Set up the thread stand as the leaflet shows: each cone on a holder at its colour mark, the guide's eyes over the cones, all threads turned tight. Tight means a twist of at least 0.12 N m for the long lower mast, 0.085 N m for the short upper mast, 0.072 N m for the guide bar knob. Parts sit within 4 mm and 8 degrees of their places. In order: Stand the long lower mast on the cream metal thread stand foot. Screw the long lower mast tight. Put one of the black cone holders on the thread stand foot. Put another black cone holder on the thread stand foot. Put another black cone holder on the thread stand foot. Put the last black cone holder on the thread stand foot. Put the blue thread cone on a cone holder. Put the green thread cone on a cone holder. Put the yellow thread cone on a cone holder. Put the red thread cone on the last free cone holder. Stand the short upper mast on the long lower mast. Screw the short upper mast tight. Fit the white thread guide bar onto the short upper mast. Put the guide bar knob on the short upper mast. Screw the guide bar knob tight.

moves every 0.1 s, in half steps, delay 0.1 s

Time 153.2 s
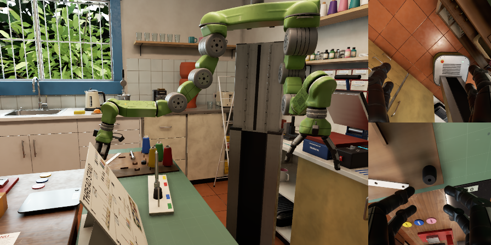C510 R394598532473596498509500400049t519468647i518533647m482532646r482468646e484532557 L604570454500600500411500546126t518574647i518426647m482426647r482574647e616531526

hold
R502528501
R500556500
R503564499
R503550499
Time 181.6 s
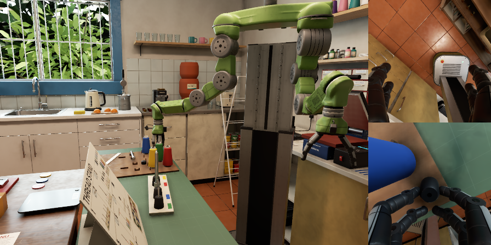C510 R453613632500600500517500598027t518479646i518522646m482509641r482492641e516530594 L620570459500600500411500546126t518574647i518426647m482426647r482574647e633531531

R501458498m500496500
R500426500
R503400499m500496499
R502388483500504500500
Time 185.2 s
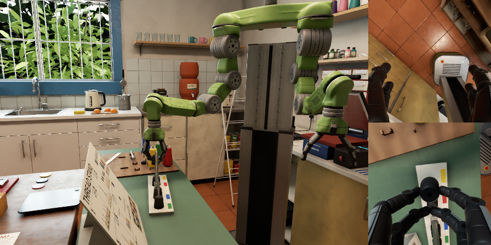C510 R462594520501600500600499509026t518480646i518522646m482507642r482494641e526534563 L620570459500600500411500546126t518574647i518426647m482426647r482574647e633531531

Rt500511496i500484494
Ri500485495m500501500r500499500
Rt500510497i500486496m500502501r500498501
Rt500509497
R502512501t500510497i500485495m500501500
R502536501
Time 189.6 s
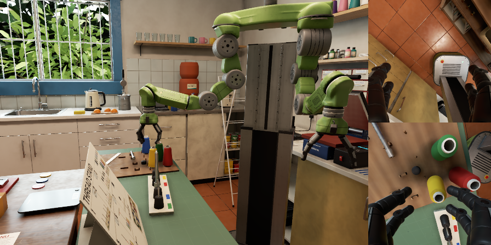C510 R448584570501600499600499496058t518463647i518537647m482537647r482463646e524532575 L620570459500600500411500546126t518574647i518426647m482426647r482574647e633531531

R466488624502510501500
R466488624502510501500
R466488624504510502500
R467488622504508502500
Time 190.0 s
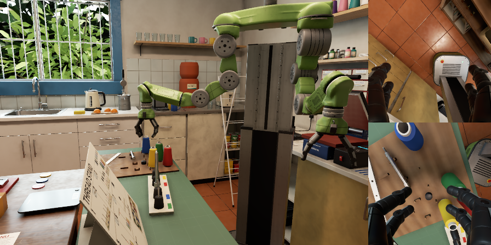C510 R440582595501600498599499489058t518463647i518537647m482537647r482463646e516529581 L620570459500600500411500546126t518574647i518426647m482426647r482574647e633531531

R469492621502508501500
R475504597502508501500
R487526556
R495532522
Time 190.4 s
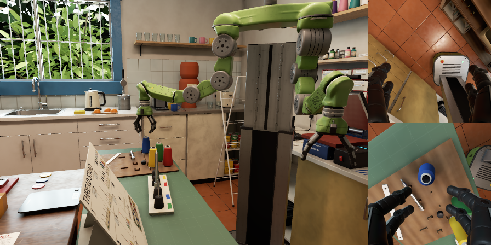C510 R434582617501600499599499483058t518463647i518537647m482537647r482463646e507525591 L620570459500600500411500546126t518574647i518426647m482426647r482574647e633531531

hold
R503502499
hold
hold
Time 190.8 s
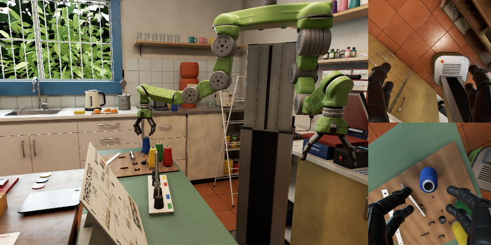C510 R434586618501600500599499483058t518463647i518537647m482537647r482463646e506526592 L620570459500600500411500546126t518574647i518426647m482426647r482574647e633531531

R502526501
R500550500
R500556500
R500546500
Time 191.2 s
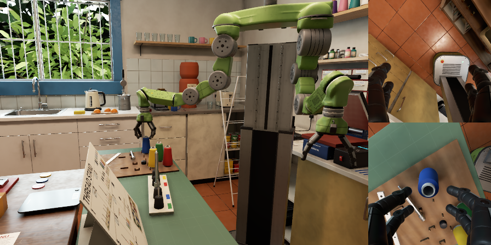C510 R434592619501600500599499483058t518463647i518537647m482537647r482463646e506527592 L620570459500600500411500546126t518574647i518426647m482426647r482574647e633531531

R503526499
hold
R504498500
hold
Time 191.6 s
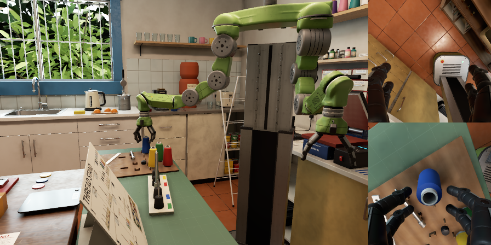C510 R434598618501600500599499483058t518463647i518537647m482537647r482463646e505529592 L620570459500600500411500546126t518574647i518426647m482426647r482574647e633531531

hold
hold
Rt500506500i500494500m500494500r500505500
Rt500511500i500489500m500489500r500511500
Rt500512500i500488500m500488500r500512500
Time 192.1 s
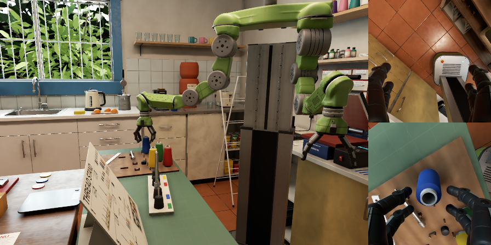C510 R434598618500600500599500483057t518464647i518537647m482536647r482463646e506529592 L620570459500600500411500546126t518574647i518426647m482426647r482574647e633531531

Rt500502500i500497500m500498500r500502500
Rt500507498i500490498m500490498r500510498
Rt500512496i500483495m500483495r500516495
Rt500519494i500475491m500475492r500525492
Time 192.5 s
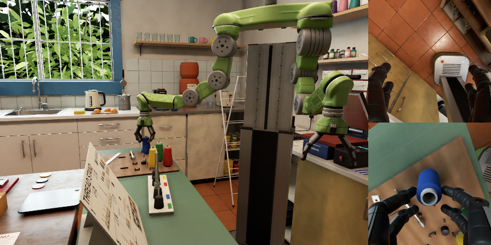C510 R434598618500600500599500483038t518472647i518527647m482527646r482472646e506529592 L620570459500600500411500546126t518574647i518426647m482426647r482574647e633531531

Ri500477492r500518494
R502484501t500518495i500476491r500512496
R502458501t500515495i500479493m500499500r500501500
R504432488t500511498i500484496m500504503r500496503
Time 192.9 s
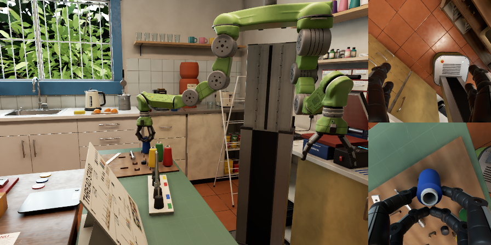C510 R434597618501600500599499483033t518475646i518525646m482506640r482493640e506529592 L620570459500600500411500546126t518574647i518426647m482426647r482574647e633531531

R509414469t500508498i500488497m500508504r500492504e512476486
R518418439t500506499i500491498m500510504r500490504
R527438408t500505499i500493499m500509503r500491503
R532456386t500504499i500494499m500507502r500493502
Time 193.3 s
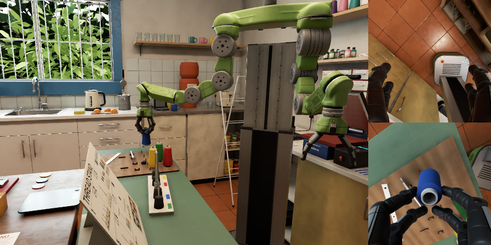C510 R435581612499600500599501483034t518475647i518525647m482513644r482487644e509525588 L620570459500600500411500546126t518574647i518426647m482426647r482574647e633531531

R530462380t500504499i500495499m500506501r500494501
R530462380t500503499i500495499
R532462381i500496499m500504501r500496501
R532462381t500504499i500493498m500500499r500500499
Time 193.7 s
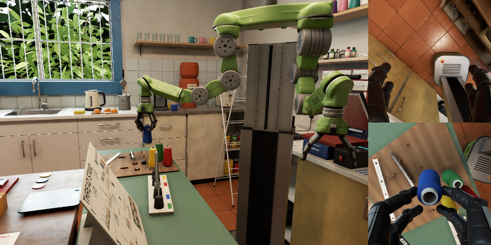C510 R441573588499600500599501483035t518475647i518526647m482520646r482479646e516525580 L620570459500600500411500546126t518574647i518426647m482426647r482574647e633531531

R531462383t500508498i500489497m500495499r500505499
R532460381t500511497i500484495m500489497r500511497
R532460381t500513496i500482495m500489497r500511497
R532462381t500511497i500485496m500494498r500506498e506468471
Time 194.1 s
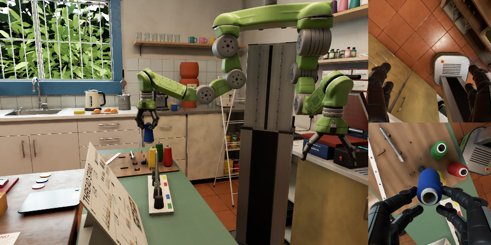C510 R447565563500600500599500483034t518475647i518525647m482517645r482482645e521523573 L620570459500600500411500546126t518574647i518426647m482426647r482574647e633531531

R531462383t500508497i500489497m500501500r500499500e502458470
R533460382t500506498i500491498m500506502r500494502e497458467
R531460383t500505498i500493498m500508502r500492502e492464462
R531460383t500504499i500495499m500507502r500493502
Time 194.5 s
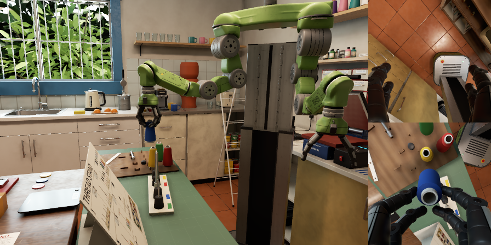C510 R453557538500600501599500483034t518475647i518525647m482513643r482486643e521516567 L620570459500600500411500546126t518574647i518426647m482426647r482574647e633531531

R531460383m500506502r500494502
R531460383t500506499i500491498m500500501r500500501
R531460383t500510497i500486496m500493498r500507498e482464443
R531460383t500511497i500484495m500491497r500509497e484456440
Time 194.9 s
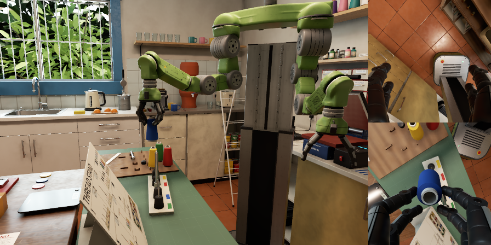C510 R459549513500600501599500483035t518475647i518526647m482520646r482479646e518510556 L620570459500600500411500546126t518574647i518426647m482426647r482574647e633531531

R532460384t500509497i500487496m500495498r500505498e485452436
R532472384t500507498i500490497m500502500r500498500e487460433
R532494386t500505499i500493498m500506502r500494502
R526532405t500504499i500494499m500507502r500493502
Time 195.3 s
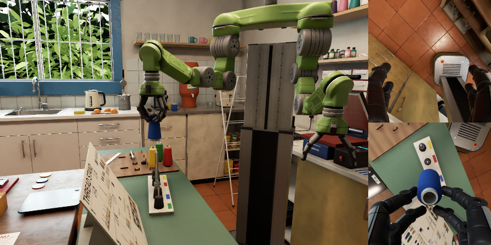C510 R465542488501600501599500483034t518475647i518525647m482513643r482486644e515500543 L620570459500600500411500546126t518574647i518426647m482426647r482574647e633531531

R515578440t500503499i500495499
R507610472t500504499i500494499
R504620493t500506499i500491498m500499500r500501500
R504604502t500509497i500487496m500494498r500506498
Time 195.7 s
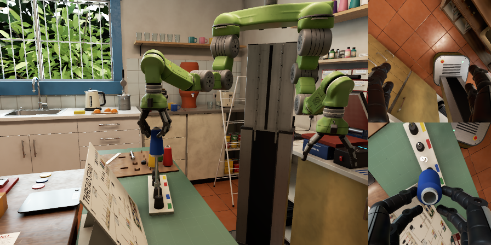C510 R469556473501600501599499483035t518475647i518526647m482520645r482480645e514507534 L621570459500600500411500546126t518574647i518426647m482426647r482574647e633531532

R502578505t500510497i500485496m500492498r500508498
R501546503t500509497i500487496m500495498r500505498
R501520503t500507498i500490497m500501500r500499500
Rt500505499i500492498m500505501r500495501
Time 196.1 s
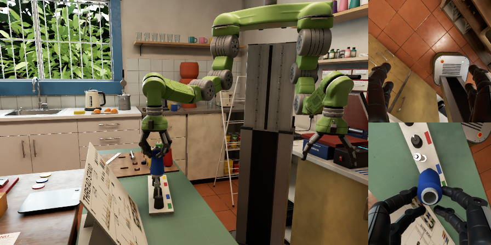C510 R469573473501600500599499483034t518475647i518526647m482514644r482486644e515516535 L620570459500600500411500546126t518574647i518426647m482426647r482574647e633531532

Rt500504499i500494498m500506502r500494502
Rt500503499i500495499m500505502r500495502
Rt500504499i500494499
Rt500506499i500491498m500499500r500501500
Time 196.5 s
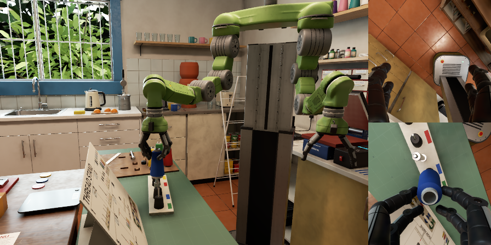C510 R469574473500600500599500483035t518475647i518526647m482519645r482481645e515517536 L621570459500600500411500546126t518574647i518426647m482426647r482574647e633531532

R501496503t500508498i500488497m500496499r500504499
hold
R501498503t500506498i500491497m500499499r500501499
Rt500505498i500493498m500502500r500498500
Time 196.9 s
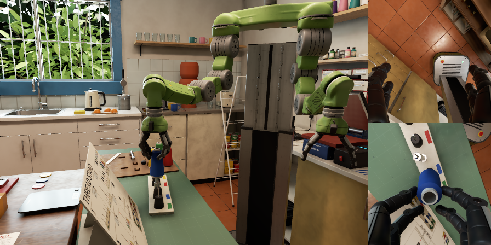C510 R469573474500600500599500483034t518475647i518526647m482517645r482483645e515517536 L621570459500600500411500546126t518574647i518426647m482426647r482574647e633531532

R501498503t500504499i500494499m500504501r500496501
R501500503t500503499i500495499m500504501r500496501
R503520504t500506499i500491498m500499500r500501500
R505544503t500509498i500487497m500495499r500505499
R504560502t500510497i500485495m500492497r500508497
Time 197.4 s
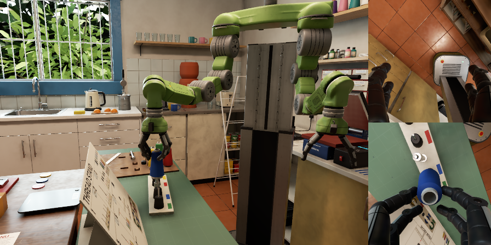C510 R469575474500600500599500483035t518475647i518526647m482520645r482480645e515517536 L621570459500600500411500546126t518574647i518426647m482426647r482574647e633531532

R502564501t500509497i500487496m500495498r500505498
R502564501t500507498i500490497m500501500r500499500
R502560501t500505499i500493498m500505502r500495502
R502546501t500504499i500494499m500506502r500494502
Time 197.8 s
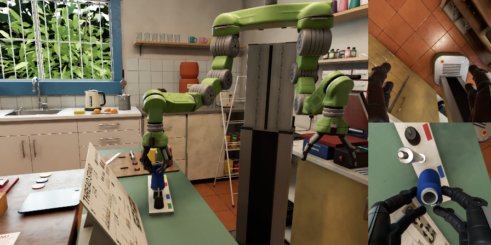C510 R469589474501600500599499483034t518475647i518525647m482514643r482486643e515522536 L620570459500600500411500546126t518574647i518426647m482426647r482574647e633531532

R501530503t500503499i500495499m500505502r500495502
R501512503i500496499m500504501r500496501
Ri500495499
Rt500506498i500491497m500498499r500502499
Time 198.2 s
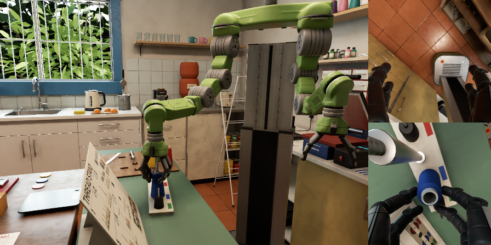C510 R469596473500600500599500483035t518475647i518526647m482520646r482480646e515523535 L621570459500600500411500546126t518574647i518426647m482426647r482574647e633531532

Rt500509498i500486496m500493498r500507498
Rt500508498i500488497
Rt500502499i500496499m500499500r500501500
Rt500499500i500501500m500506501r500494501
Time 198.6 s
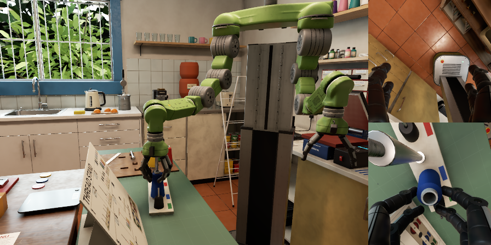C510 R469596474500600500599500483034t518475647i518525646m482516644r482484644e515523535 L621570459500600500411500546126t518574647i518426647m482426647r482574647e633531532

Rt500498500i500502500
Rt500498500i500503500m500507501r500493501
Rt500497500i500503500m500505501r500495501
Rt500494500i500506500m500509501r500491501
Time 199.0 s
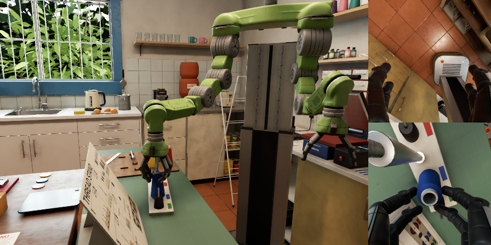C510 R469596474500600500599500483039t518473647i518528647m482521645r482478645e515523535 L621570459500600500411500546126t518574647i518426647m482426647r482574647e633531532

Rt500490500i500510500m500514501r500487501
R502498501i500508500r500488501
Rm500509500
Rm500504500r500496500
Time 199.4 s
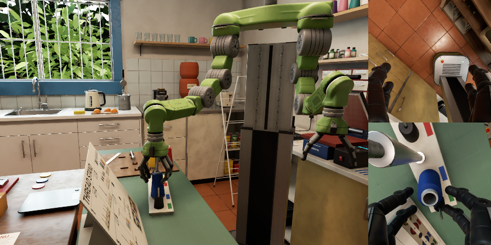C510 R469596474500600500599500483056t518464647i518536647m482533646r482467647e515524536 L621570459500600500411500546126t518574647i518426647m482426647r482574647e633531532

hold
hold
hold
R501492503
R501470503
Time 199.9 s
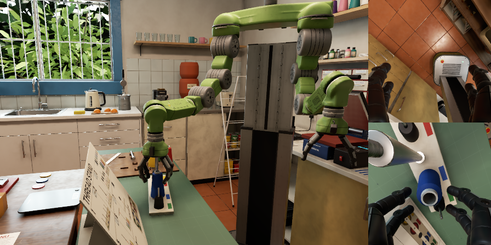C510 R469596474500600500599500483059t518462647i518537647m482537646r482463647e515524535 L621570459500600500411500546126t518574647i518426647m482426647r482574647e633531532

R501442503
R502412501
R500392504
R495384522500496500500
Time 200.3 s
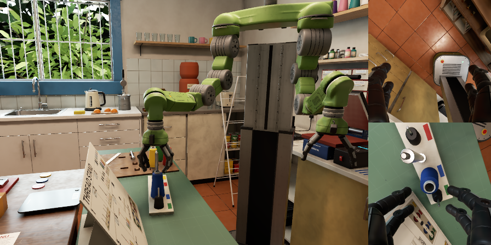C510 R469582474500600499599500483059t518462647i518537647m482537646r482463647e515521536 L621570459500600500411500546126t518574647i518426647m482426647r482574647e633531532

R487394547500490500500
R479434581498484499500
R469476608498478499500
R467508622498476499500
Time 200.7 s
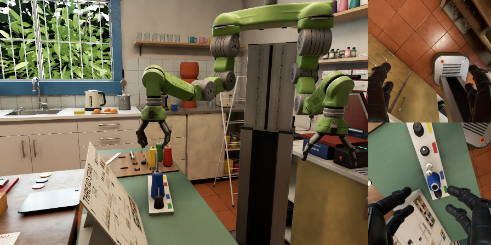C510 R466565486499600497600500492059t518462647i518537647m482537646r482463647e516517542 L621570459500600500411500546126t518574647i518426647m482426647r482574647e633531532

R467520622498474499500
R467526622498474499500e515508564
R467528622498476499500
R467528622496476498500
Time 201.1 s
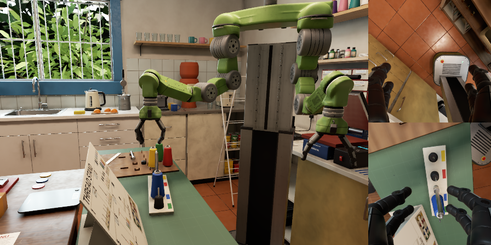C510 R459569511501600494599500510059t518462647i518537647m482537646r482463647e520520557 L620570459500600500411500546126t518574647i518426647m482426647r482574647e633531531

R467526620496476498500
R471526622498474499500
R477526623497474501500
R489526627497476501500
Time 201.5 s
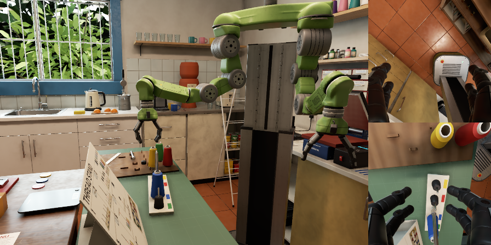C510 R452575536503600491596499528059t518462647i518537647m482537646r482463647e522521567 L620570459500600500411500546126t518574647i518426647m482426647r482574647e633531531

R502526627498476499500
R519526625498476499500
R529524623498476499500
R538524618498478499500
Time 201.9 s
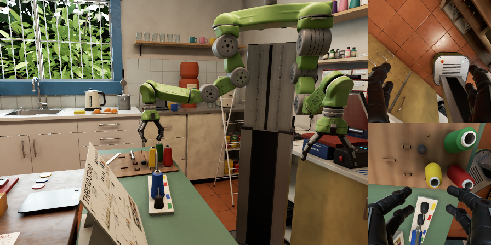C510 R453581563505599489589500545059t518462647i518537647m482537646r482463647e526522575 L620570459500600500411500546126t518574647i518426647m482426647r482574647e633531531

R542522611499480497500
R537518586499484497500
R524510557501488498500
R512506529
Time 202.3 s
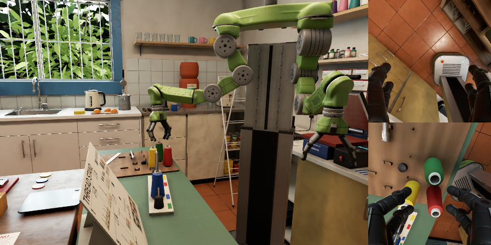C510 R461585583508599487583501556059t518462647i518537647m482537646r482463647e532522579 L621570459500600500411500546126t518574647i518426647m482426647r482574647e633531531

hold
hold
R502498501500500500500
R502498501
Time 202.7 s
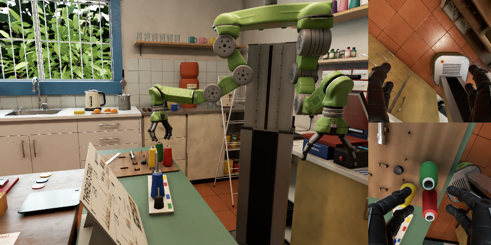C510 R462585585509599488582500558059t518462647i518537647m482537646r482463647e532522579 L620570459500600500411500546126t518574647i518426647m482426647r482574647e633531531

R502502501
R500524500e498502499
R498548499
R500554500
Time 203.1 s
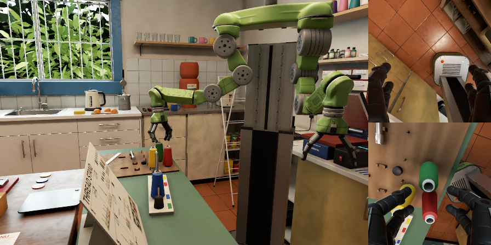C510 R462589585509599488582500558059t518462647i518537647m482537646r482463647e532522579 L621570459500600500411500546126t518574647i518426647m482426647r482574647e633531531

R500546500
R502526501
hold
R502498501
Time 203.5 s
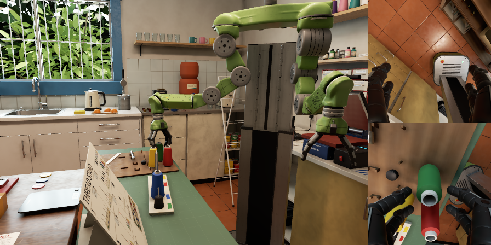C510 R461597585509599488582500558059t518462647i518537647m482537646r482463647e531525579 L620570459500600500411500546126t518574647i518426647m482426647r482574647e633531531

hold
hold
hold
Rt500506500i500494500m500495500r500506500
Rt500511500i500489500m500489500r500511500
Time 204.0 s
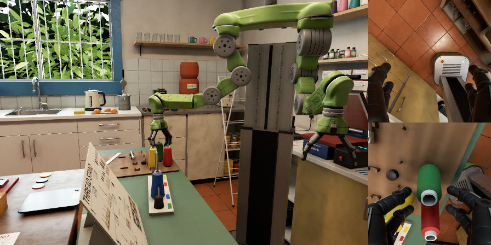C510 R461597585509599488582500558059t518462647i518537647m482537646r482463647e531525579 L620570459500600500411500546126t518574647i518426647m482426647r482574647e633531531

Rt500512500i500488500m500488500r500512500
Rt500502500i500497500m500497500r500503500
Rt500507498i500489497m500489497r500511497
Rt500513496i500482494m500483494r500518494
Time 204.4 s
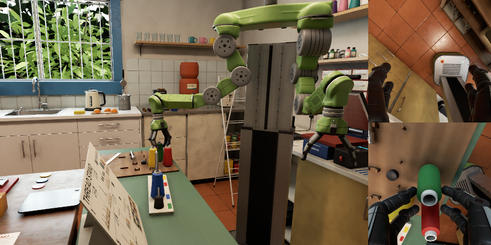C510 R461597585509599488582500558040t518472647i518528647m482527646r482473647e531525579 L620570459500600500411500546126t518574647i518426647m482426647r482574647e633531531

Rt500518495i500475492m500476492r500524492
Rm500483494r500517494
R502484501t500518495i500476492m500490497r500510497
R502456501t500517495i500477493m500497500r500503500
